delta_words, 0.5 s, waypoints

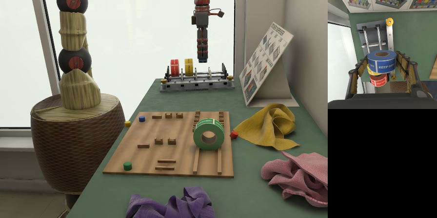R 157 288 1409, -1 100 0, -14 0 -99, 85. Camera 450, -3 36 93, 100 7 0

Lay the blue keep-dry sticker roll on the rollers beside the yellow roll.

R right 5 down 24 away 37 tipaway 1 ccw 5 close 6
